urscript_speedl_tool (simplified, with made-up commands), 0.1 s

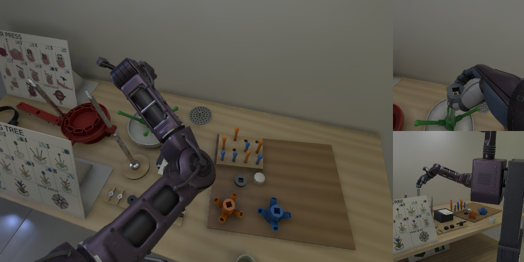R -215 472 525, -46 84 28, 49 -2 87, 34, tips 13 16 105, 19 61 105, 5 63 106, -9 36 47, -18 35 43. Base. Camera 747, -4 83 56, 100 5 0

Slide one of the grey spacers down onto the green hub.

speedl(in_tool([-0.017, 0.003, 0.022, 0.00, 0.00, 0.00]), a=5)
rq_move(197)
set_thumb([0.000, 0.000, 0.000])
set_index([0.000, 0.000, 0.000])
set_middle([0.000, 0.000, 0.000])
set_ring([0.000, 0.000, 0.000])
set_little([0.000, 0.000, 0.000])
set_base([0.000, 0.000, 0.00])
